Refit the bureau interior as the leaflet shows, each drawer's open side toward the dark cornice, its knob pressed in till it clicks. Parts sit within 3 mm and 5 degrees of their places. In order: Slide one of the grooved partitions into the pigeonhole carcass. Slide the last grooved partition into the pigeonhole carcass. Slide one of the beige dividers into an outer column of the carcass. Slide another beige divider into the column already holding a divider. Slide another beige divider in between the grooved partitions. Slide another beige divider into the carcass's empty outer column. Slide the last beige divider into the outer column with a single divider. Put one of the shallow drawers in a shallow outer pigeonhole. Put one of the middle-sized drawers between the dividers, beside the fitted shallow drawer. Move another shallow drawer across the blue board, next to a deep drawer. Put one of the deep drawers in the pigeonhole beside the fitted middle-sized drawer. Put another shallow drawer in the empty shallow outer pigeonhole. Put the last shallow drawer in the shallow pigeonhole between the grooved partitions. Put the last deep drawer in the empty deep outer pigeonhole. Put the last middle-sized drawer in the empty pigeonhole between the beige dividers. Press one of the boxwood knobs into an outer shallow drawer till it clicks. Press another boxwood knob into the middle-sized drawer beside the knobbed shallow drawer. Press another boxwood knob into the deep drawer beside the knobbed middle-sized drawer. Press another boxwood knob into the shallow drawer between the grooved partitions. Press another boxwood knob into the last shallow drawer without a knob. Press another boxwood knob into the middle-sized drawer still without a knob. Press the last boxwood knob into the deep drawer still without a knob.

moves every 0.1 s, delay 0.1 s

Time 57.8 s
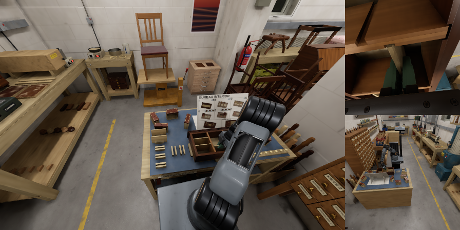C544 R582678359473596496514500401010e568561319 E489545

hold
hold
hold
hold
R500485500
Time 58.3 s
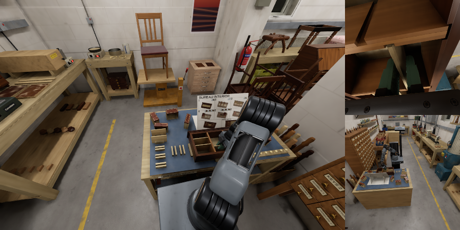C544 R582678359473596496514500401015e568561319 E489545

R497471501500500500511
R483469503
R467475506
R455484508
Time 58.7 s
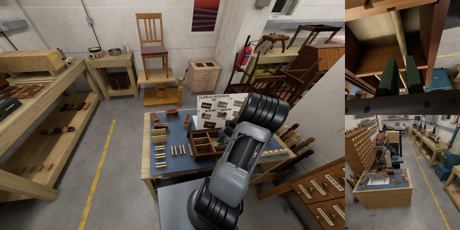C544 R575666360473596497514500401021e560553314 E489545

R450492508
R449497509
R449498509
R449499509
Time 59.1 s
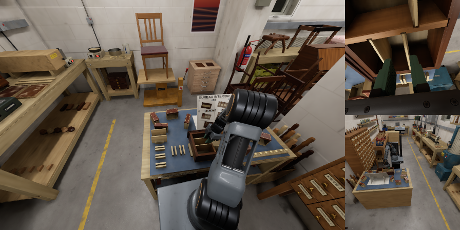C544 R556663364473596496514500401026e552550314 E489545

R449499509
R449499509
R449499509
R449499509
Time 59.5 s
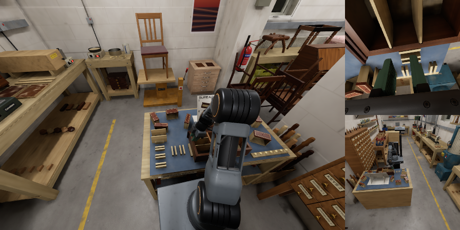C544 R533663367473596496514500401026e542549315 E489545

R449499510
R448499510
R448499510
R449499510
